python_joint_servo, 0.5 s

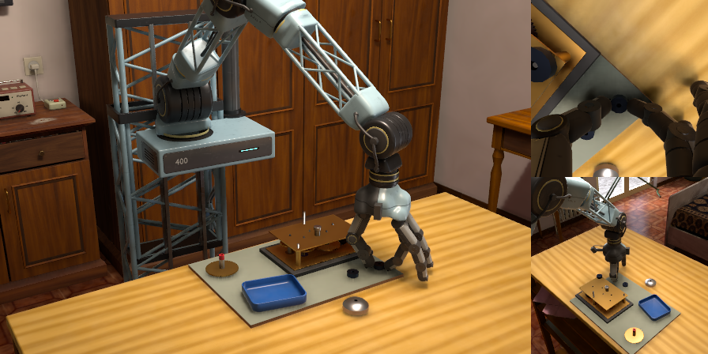R joints 1 44 20 90 -18 49 -19, 783 158 31, 0 1 -100, 72 69 1, 19, tips 0 -23 176, 30 98 175, 0 19 178, -30 94 176. Torso joints 469. Camera 1799 -636 699, -83 43 -35, 46 89 -1
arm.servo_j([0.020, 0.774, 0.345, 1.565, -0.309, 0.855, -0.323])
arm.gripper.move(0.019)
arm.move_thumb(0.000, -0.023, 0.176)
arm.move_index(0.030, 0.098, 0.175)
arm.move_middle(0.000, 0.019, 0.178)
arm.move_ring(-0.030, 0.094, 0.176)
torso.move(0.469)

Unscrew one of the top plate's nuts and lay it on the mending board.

arm.servo_j([0.017, 0.770, 0.339, 1.568, -0.301, 0.852, -0.300])
arm.gripper.move(0.023)
arm.move_thumb(0.000, -0.026, 0.175)
arm.move_index(0.030, 0.100, 0.174)
arm.move_middle(0.000, 0.022, 0.177)
arm.move_ring(-0.030, 0.096, 0.175)
